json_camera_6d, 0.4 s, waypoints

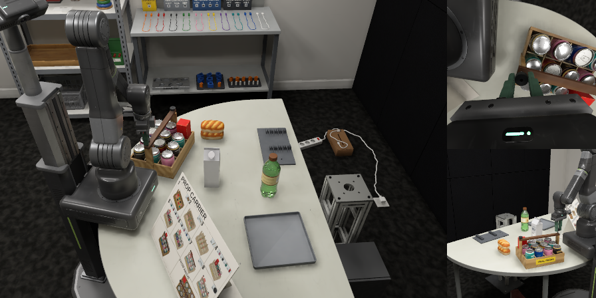R -322 -38 1540, -2 76 65, -6 -65 75, 26. Base. Camera 1184, 2 -76 -65
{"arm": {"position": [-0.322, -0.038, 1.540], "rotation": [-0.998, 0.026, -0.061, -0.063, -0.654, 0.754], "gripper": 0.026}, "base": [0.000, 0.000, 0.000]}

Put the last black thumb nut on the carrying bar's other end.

{"arm": {"position": [-0.323, -0.030, 1.548], "rotation": [-0.998, 0.026, -0.060, -0.063, -0.655, 0.753], "gripper": 0.016}, "base": [0.000, 0.000, 0.000]}
